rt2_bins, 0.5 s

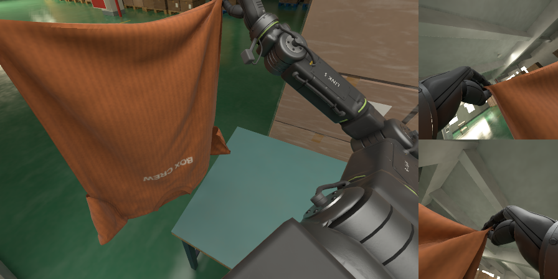R 537 -364 743, 97 23 -9, 9 0 100, 0, tips 7 44 100, 19 44 105, 2 50 108, -10 40 102, -23 42 92. L 519 50 745, 76 -43 -48, -47 13 -87, 0, tips 13 -45 100, 18 -52 106, 2 -44 104, -11 -42 103, -23 -43 92. Base. Head -35 45. Camera 120 -47 811, 58 -40 -71, -57 -82 0

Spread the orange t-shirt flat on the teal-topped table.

0 181 93 88 126 143 120 255 128 128 128 128 128 128 128 128 128 128 128 128 128 128 128 136 92 89 129 135 124 255 128 128 128 128 128 128 128 128 128 128 128 128 128 128 128 128 128 128 128 128
